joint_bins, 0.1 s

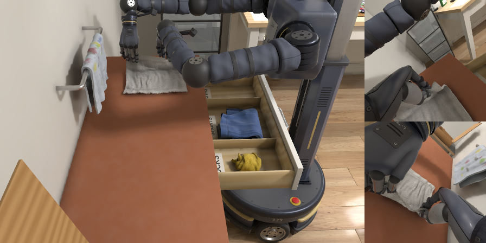R joints 78 16 -62 47 95 -87 -68, 649 -95 820, 1 -7 -100, -9 99 -7, 0, tips 16 39 125, 22 52 126, 8 51 126, -13 47 121, -28 49 110. L joints 82 16 -86 89 93 -50 -16, 500 -115 820, 1 -10 -99, -10 99 -10, 0, tips 14 -37 124, 21 -51 126, 5 -50 126, -13 -47 122, -28 -49 110. Torso joints 539. Base. Camera 406 1213 1550, 2 -77 -63, -100 -3 0

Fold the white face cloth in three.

128 127 128 128 127 129 129 0 128 128 128 128 128 128 128 128 128 128 128 128 128 128 128 127 130 129 129 129 128 125 0 128 128 128 128 128 128 128 128 128 128 128 128 128 128 128 128 128 128 128
